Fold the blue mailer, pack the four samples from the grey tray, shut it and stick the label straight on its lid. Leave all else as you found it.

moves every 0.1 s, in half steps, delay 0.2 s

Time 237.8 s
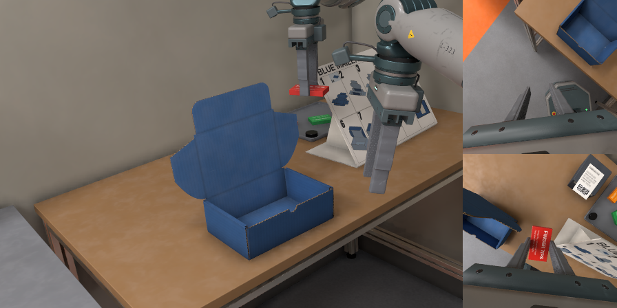C523 R538596568499600501553500585048e573542642 L543601447483598501508500600050e592553372

R458560377498538498500e439540386
R422578392498538498500
R405586403498536500500
R402592409498528502500
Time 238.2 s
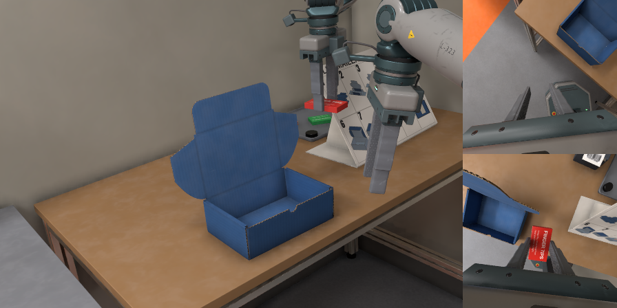C523 R540601547500600501569500572048e563546628 L543601447483598501508500600050e591553372

R405598415499520504500
R419612427
R437630444
R463648469
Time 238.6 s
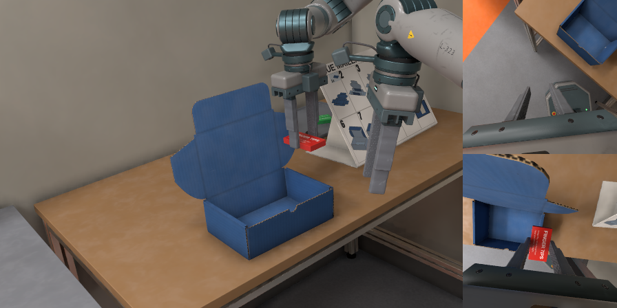C523 R523617531502600500581499559048e557553608 L543601447483598501508500600050e592553372

R482652488
R496622501
R501582504
R501550504
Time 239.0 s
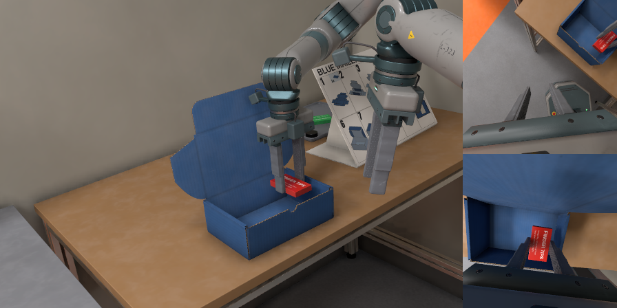C523 R514641522501600500582499557048e558562594 L543601446483598501508500600050e592553372

R503538504
R501524504500500500500
hold
hold
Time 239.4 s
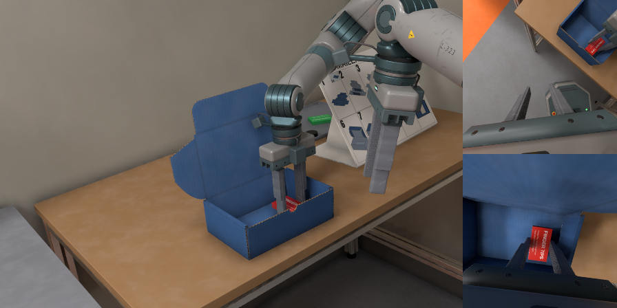C523 R514654523500600500582500557048e562566591 L543601447483598501508500600050e592553372

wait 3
R503498504
R503498506
hold
hold
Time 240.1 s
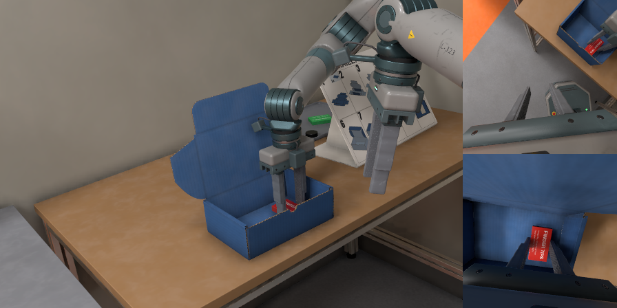C523 R514654523500600500582500557048e562566591 L543601447483598501508500600050e592553372

hold
R502498502500500500515
R502498502500500500510
hold
hold
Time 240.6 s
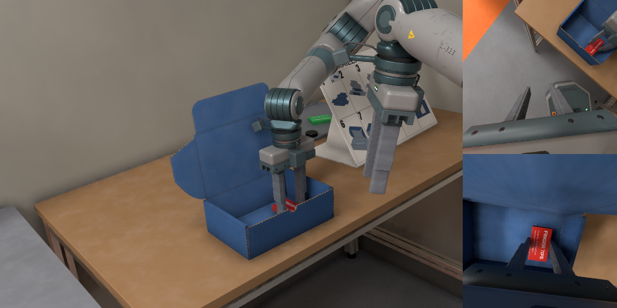C523 R514654523500600500582500557063e562566591 L543601447483598501508500600050e592553372

R502492502
R502448502
R502394502e474466528
R503352508e466450541
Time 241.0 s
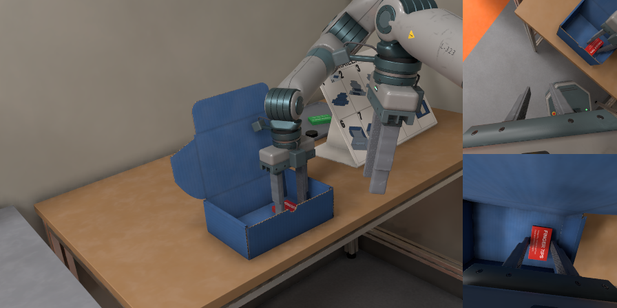C523 R514654523500600500582500557058e562566591 L543601447483598501508500600050e592553372

R509340517e465444548
R520346540502494500500e473446563
R533354562500486498500e483446577
R545368586502478498500e496444596
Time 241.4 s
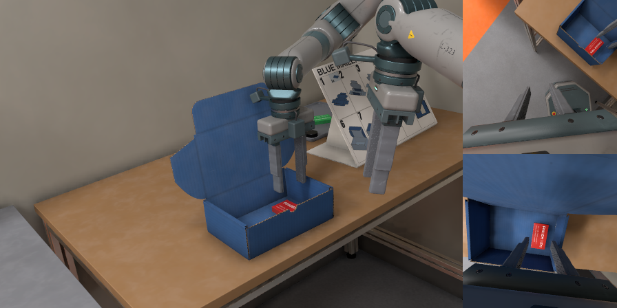C523 R515630525499600500582501557058e557557601 L543601447483598501508500600050e592553372

R551376600500474498500e507440606
R556384607502472498500e514438609
R557386611502472498504e511412616
R557386611502472498500e515402615
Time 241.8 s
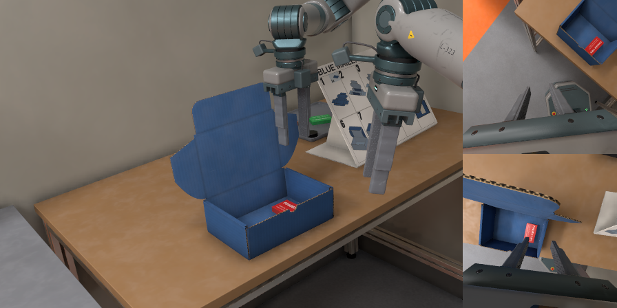C523 R521610536499600500576501565058e557550614 L543601447483598501508500600050e592553372

R557388613502472498504e527402615
R556400621499472496500e549416614
R552416632499472496504
R547442645501472496500
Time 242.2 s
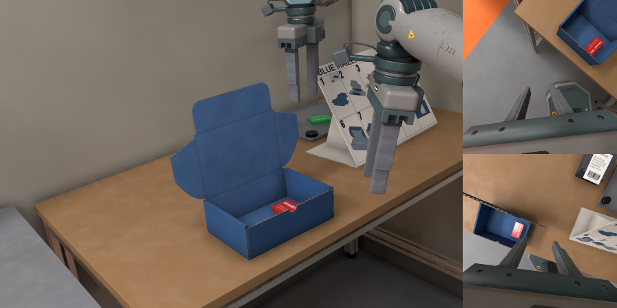C523 R531588557498600500562501578066e563532639 L543601447483598501508500600050e592553372

R543466655502472498504
R540486662502472498500
R536494663500472498504
R534498663500472498500
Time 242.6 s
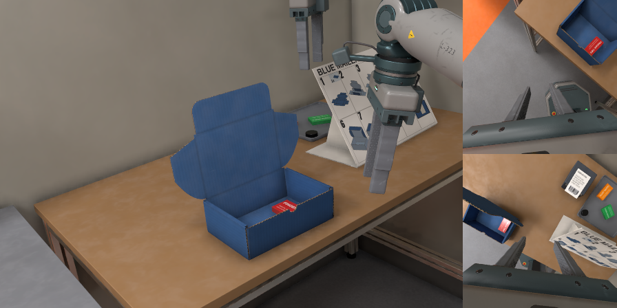C523 R539579582499600500548500588074e581521659 L543601447483598501508500600050e592553372

R532498661500472500504
R534500661502472500500
R534500661502472500504
R534502661502472500500
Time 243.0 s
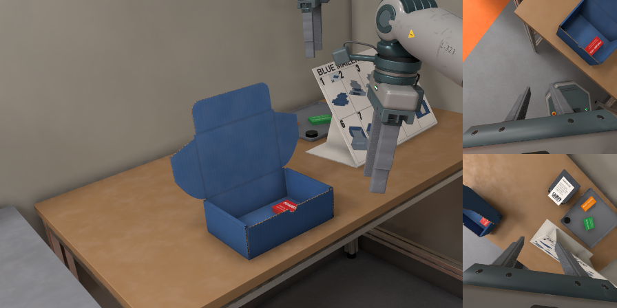C523 R544579610500600499532501595082e606510673 L543601447483598501508500600050e592553372

R531508659502472502504
R530532649502472502500
R526560638502472502500
R523594618500472500500
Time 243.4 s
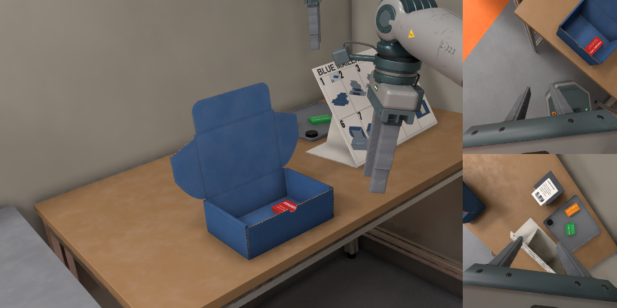C523 R549580635500600499518500598090e622502678 L543601447483598501508500600050e592553372

R517618603500472500500
R515634589502472500500
R514640583502474502505
R514640579502478502500e475540494
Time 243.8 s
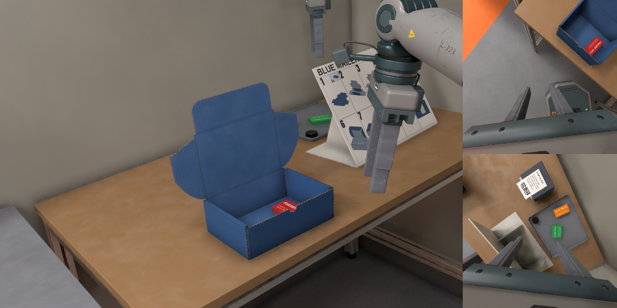C523 R554596659501600499499501600090e630500678 L543601447483598501508500600050e591553372

R513642577502486502500
R510644571502492502497
R511642559
R507604537
